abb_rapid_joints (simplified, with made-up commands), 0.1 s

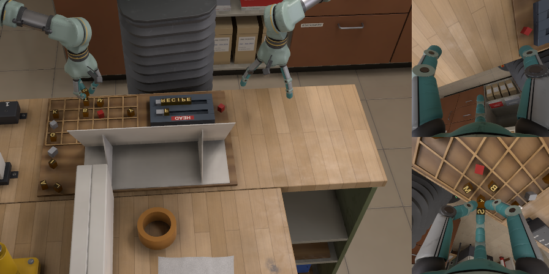R joints 106 65 -117 136 -122 92 -49, 339 -295 930, 0 -1 -100, 3 -100 1, 16, tips 0 -15 147, 15 9 147, -14 8 147. L joints 104 52 -103 115 -115 102 -61, 444 260 990, 0 0 -100, 0 -100 0, 142, tips 0 82 147, 71 -41 147, -71 -41 147. Torso joints 371. Base. Camera 1572 -191 2214, -60 14 -78, 19 98 2
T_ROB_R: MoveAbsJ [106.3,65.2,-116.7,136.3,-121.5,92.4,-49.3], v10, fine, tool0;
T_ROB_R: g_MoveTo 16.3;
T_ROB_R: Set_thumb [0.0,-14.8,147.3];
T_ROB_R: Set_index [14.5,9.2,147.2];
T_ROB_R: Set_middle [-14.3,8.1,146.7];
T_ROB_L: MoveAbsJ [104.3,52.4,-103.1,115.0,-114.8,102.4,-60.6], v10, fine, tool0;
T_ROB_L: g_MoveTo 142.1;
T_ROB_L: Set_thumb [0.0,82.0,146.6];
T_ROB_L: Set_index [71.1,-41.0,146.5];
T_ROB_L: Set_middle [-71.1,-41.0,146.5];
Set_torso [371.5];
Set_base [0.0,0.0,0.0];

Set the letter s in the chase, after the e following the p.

T_ROB_R: MoveAbsJ [99.5,53.6,-108.5,136.0,-122.3,93.8,-12.5], v500, fine, tool0;
T_ROB_R: g_MoveTo 1.0;
T_ROB_R: Set_thumb [0.0,-8.7,144.3];
T_ROB_R: Set_index [8.1,4.2,144.3];
T_ROB_R: Set_middle [-8.3,5.2,143.7];
T_ROB_L: MoveAbsJ [104.3,52.5,-103.1,115.1,-114.8,102.4,-60.5], v10, fine, tool0;
Set_base [0.1,0.0,0.0];
